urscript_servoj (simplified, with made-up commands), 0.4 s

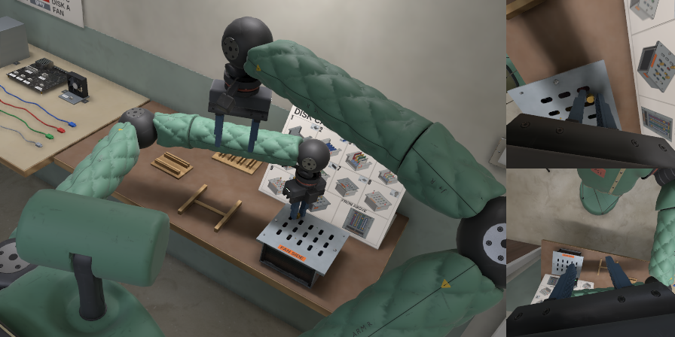R joints 150 31 -96 112 -34 95 -128, 430 -4 482, 0 0 -100, -47 88 0, 54. L joints 94 23 -83 99 94 -98 -41, 742 -56 97, 0 0 -100, 88 -47 0, 20. Torso joints 507. Base. Camera -243 -410 1034, 70 37 -61, 55 -82 13
right: servoj([2.6167, 0.5361, -1.6783, 1.9515, -0.5878, 1.6561, -2.2257])
right: rq_move(129)
left: servoj([1.6320, 0.3954, -1.4494, 1.7268, 1.6400, -1.7053, -0.7172])
left: rq_move(209)
set_torso([0.507])
set_base([0.000, 0.000, 0.0000])

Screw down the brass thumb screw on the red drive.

right: servoj([2.6201, 0.5340, -1.6758, 1.9397, -0.5836, 1.6660, -2.2290])
left: servoj([1.6611, 0.3962, -1.4735, 1.7243, 1.6676, -1.6899, 0.1746])
set_torso([0.500])
set_base([0.000, 0.000, -0.0001])
